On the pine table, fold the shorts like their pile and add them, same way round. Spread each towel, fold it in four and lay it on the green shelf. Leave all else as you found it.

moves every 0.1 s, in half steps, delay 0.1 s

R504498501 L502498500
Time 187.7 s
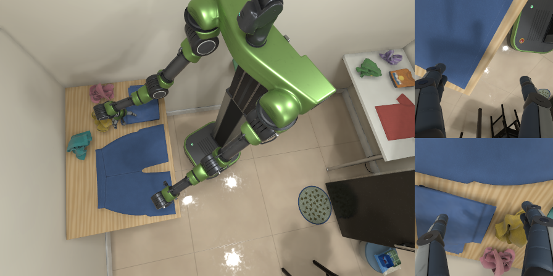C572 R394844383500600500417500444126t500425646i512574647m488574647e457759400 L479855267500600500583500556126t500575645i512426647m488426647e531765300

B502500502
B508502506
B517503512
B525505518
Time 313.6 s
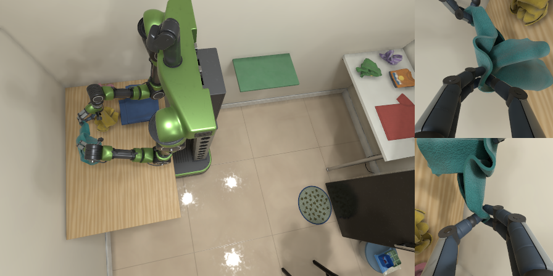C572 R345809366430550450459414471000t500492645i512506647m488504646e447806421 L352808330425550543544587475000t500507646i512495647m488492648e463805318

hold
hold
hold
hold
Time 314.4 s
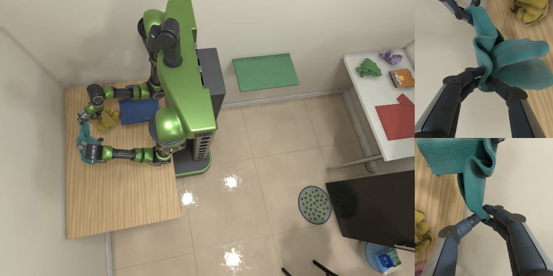C572 R345809366430550450459414471000t500492645i512506647m488504646e447806421 L352808330425550543544587475000t500507646i512495647m488492648e463805318

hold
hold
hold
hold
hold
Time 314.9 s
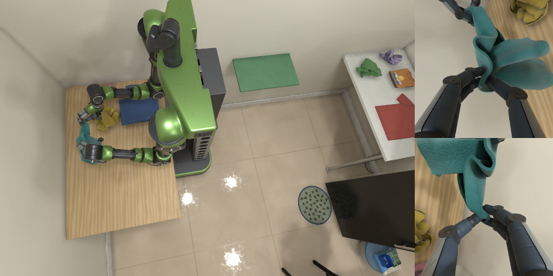C572 R345809366430550450459414471000t500492645i512506647m488504646e447806421 L352808330425550543544587475000t500507646i512495647m488492648e463805318

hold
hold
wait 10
L503498495
L504498489t500471483i500522488m500525487
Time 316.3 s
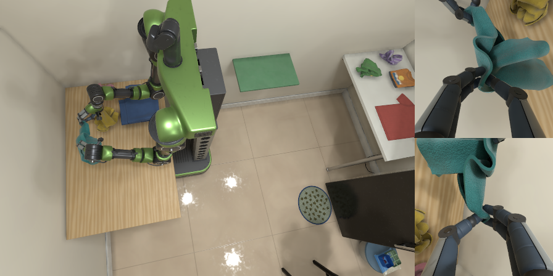C572 R345809366430550450459414471000t500492645i512506647m488504646e447806421 L352808330425550543544587475000t500507646i512495647m488492648e463805318

L505498483t500477487i500518491m500520490
L506498480t500482492i500513494m500515493
L506498478t500485493i500510495m500513494
L506498480t500487495i500509496m500511495
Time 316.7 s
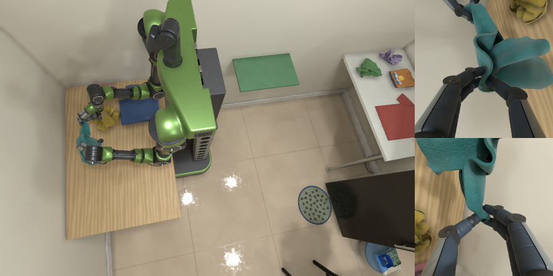C572 R345809366430550450459414471000t500492645i512506647m488504646e447806421 L353808328425550543544587475000t500507646i512495647m488492648e463805317

L506498480t500489496i500508497m500510496
L506500480t500490496i500507497
L506500480t500491496i500506497m500509496
L506498480t500492496
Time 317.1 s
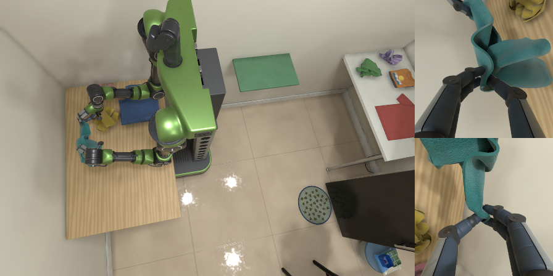C572 R345809366430550450459414471000t500492645i512506647m488504646e447806421 L353808325425550543544587475000t500507647i512494648m488491648e463805317

L506498480t500492497m500509497
L506498480i500506498m500508497
Lt500493497
L505498493i500505498
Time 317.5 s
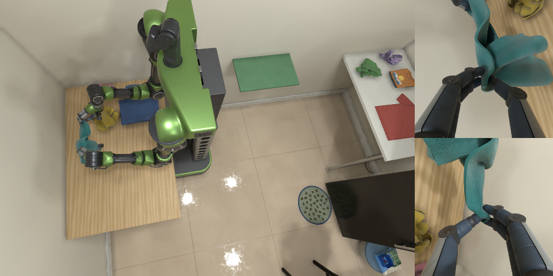C572 R345809366430550450459414471000t500492645i512506647m488504646e447806421 L354808321425550543543587475000t500507647i512494648m488491649e463805316

hold
hold
hold
hold
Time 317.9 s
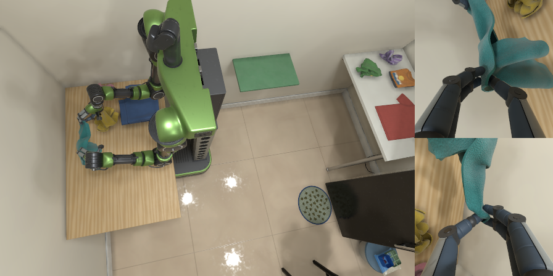C572 R345809366430550450459414471000t500492645i512506647m488504646e447806421 L354808320425550543543587475000t500508647i512494648m488491649e463805316

hold
hold
hold
hold
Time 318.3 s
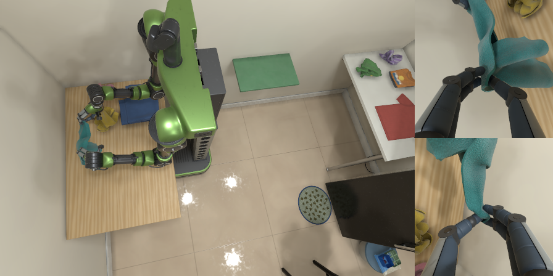C572 R345809366430550450459414471000t500492645i512506647m488504646e447806421 L354808320425550543544587475000t500508647i512494648m488491649e463805316

hold
hold
hold
hold
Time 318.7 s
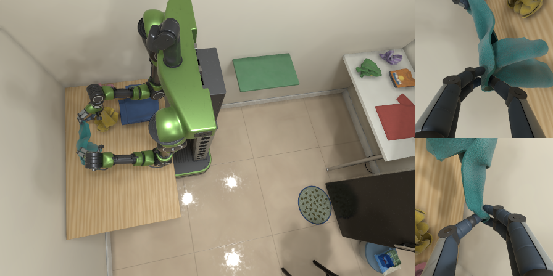C572 R345809366430550450459414471000t500492645i512506647m488504646e447806421 L354808320425550543544587475000t500508647i512494648m488491649e463805316

hold
hold
hold
hold
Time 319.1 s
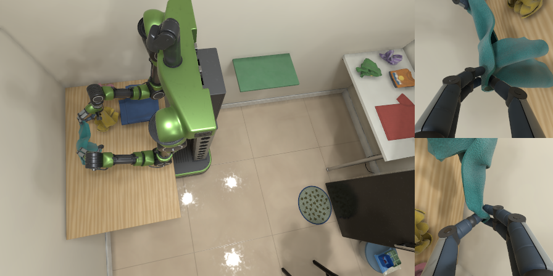C572 R345809366430550450459414471000t500492645i512506647m488504646e447806421 L354808320425550543544587475000t500508647i512494648m488491649e463805316

hold
hold
hold
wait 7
B496505500
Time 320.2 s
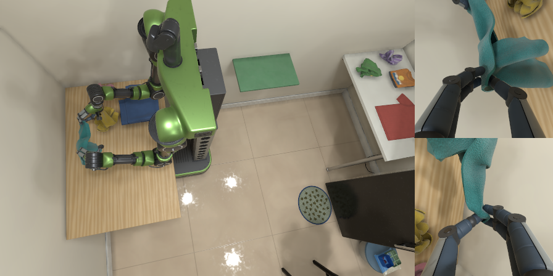C572 R345809366430550450459414471000t500492645i512506647m488504646e447806421 L354808320425550543544587475000t500508647i512494648m488491649e463805316

B490514500
B481525501
B474535502
B468543502
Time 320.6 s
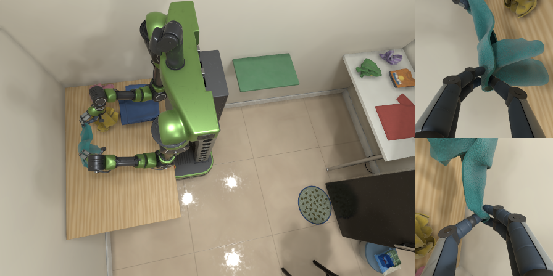C572 R349810363430550450459414471000t500492645i512506647m488504646e452806417 L358808317425551542544586475000t500508647i512494648m488491649e468805312

B464549501
B461552502
B460552502
L498500502 B462550502
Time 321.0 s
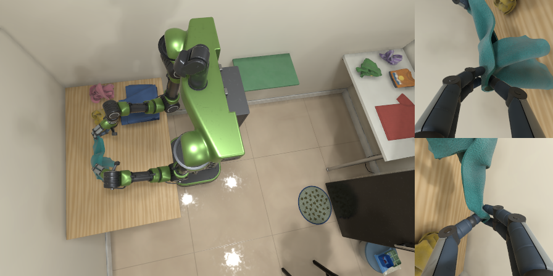C572 R369809344430550450459414471000t500492645i512506647m488504646e470806400 L377808298424550542544587476000t500508647i512494648m488491649e486805295

B466545501
B471539501
B477530501
B485521501
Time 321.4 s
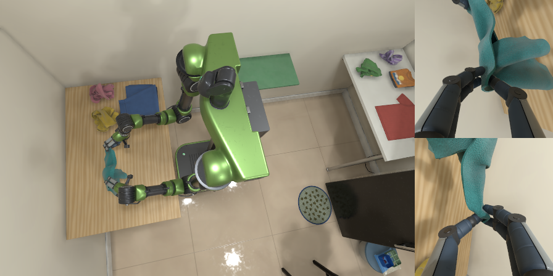C572 R388809325430550449459414470000t500492645i512506647m488504646e487806384 L397808280424550542544587476000t500508647i512494648m488491649e504805278

B493510501
hold
hold
hold
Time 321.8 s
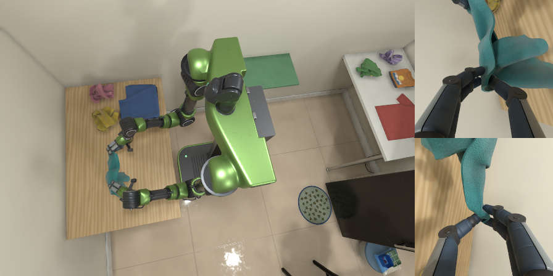C572 R391809322430550449459414470000t500492645i512506647m488504646e492806379 L400808276424550542544587476000t500508647i512494648m488491649e509805273

hold
hold
hold
hold
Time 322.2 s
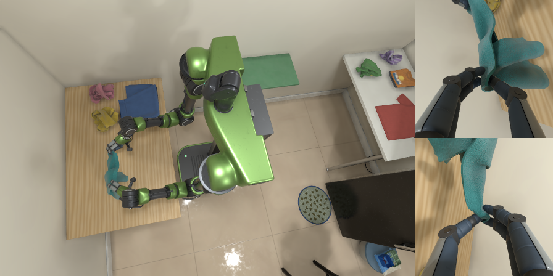C572 R391809323430550449459414471000t500492645i512506647m488504646e492806379 L400808277424550542544587476000t500508647i512494648m488491649e509805274

hold
hold
hold
hold
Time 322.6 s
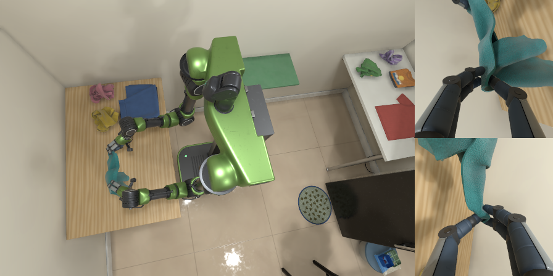C572 R391809322430550449459414471000t500492645i512506647m488504646e492806379 L400808277424550542544587476000t500508647i512494648m488491649e509805274

hold
hold
hold
hold
